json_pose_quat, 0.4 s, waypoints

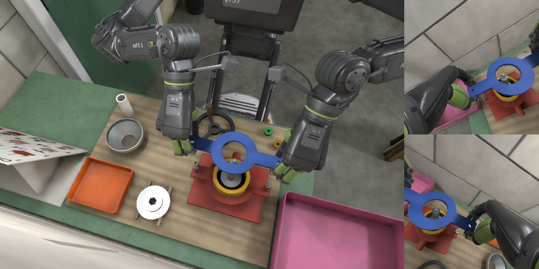R 540 -44 254, 1 17 -99, 100 -2 0, 25, tips 15 26 124, 24 66 125, 7 66 126, -10 43 56, -22 42 51. L 542 156 255, 0 -16 -99, -100 0 0, 25, tips 15 -27 124, 23 -67 125, 6 -67 126, -10 -42 56, -22 -42 51. Base. Camera 778 65 787, -43 -15 -89, -27 96 -3
{"right": {"position": [0.540, -0.044, 0.254], "rotation": [0.058, -0.712, -0.697, -0.061], "gripper": 0.025, "thumb": [0.015, 0.026, 0.124], "index": [0.024, 0.066, 0.125], "middle": [0.007, 0.066, 0.126], "ring": [-0.010, 0.043, 0.056], "little": [-0.022, 0.042, 0.051]}, "left": {"position": [0.542, 0.156, 0.255], "rotation": [0.056, 0.704, -0.706, 0.056], "gripper": 0.025, "thumb": [0.015, -0.027, 0.124], "index": [0.023, -0.067, 0.125], "middle": [0.006, -0.067, 0.126], "ring": [-0.010, -0.042, 0.056], "little": [-0.022, -0.042, 0.051]}, "base": [0.000, 0.000, 0.000]}

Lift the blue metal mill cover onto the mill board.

{"right": {"position": [0.442, -0.095, 0.246], "rotation": [0.058, -0.711, -0.698, -0.061], "gripper": 0.010, "thumb": [0.016, 0.043, 0.120], "index": [0.023, 0.060, 0.124], "middle": [0.006, 0.057, 0.123], "little": [-0.021, 0.042, 0.051]}, "left": {"position": [0.443, 0.108, 0.248], "rotation": [0.051, 0.705, -0.705, 0.055], "gripper": 0.011, "thumb": [0.016, -0.042, 0.121], "index": [0.023, -0.059, 0.124], "middle": [0.006, -0.059, 0.123], "ring": [-0.011, -0.042, 0.057], "little": [-0.021, -0.042, 0.051]}}
